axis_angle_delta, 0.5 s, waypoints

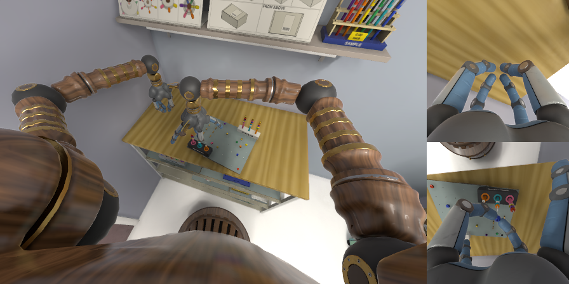R 518 181 1010, 0 0 -100, 84 54 0, 10, tips 0 -15 162, 132 0 168, 0 15 162, -132 -1 168. L 715 444 961, 0 0 -100, -32 -95 0, 19, tips 0 20 179, 20 0 179, 0 -19 179, -19 0 179. Base. Camera 106 17 1618, 53 10 -84, 19 -98 0

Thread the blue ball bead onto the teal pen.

right position: -0.1 0.0 -1.2; gripper: 0.7; thumb: 0.0 0.1 -0.1; index: 0.0 0.0 0.0; middle: 0.0 -0.3 -0.2; ring: 0.0 0.0 0.0
left gripper: 1.9; index: 0.0 0.0 0.0; middle: 0.0 0.0 0.0; ring: 0.0 0.0 0.0
base: 0.0 0.0 0.0
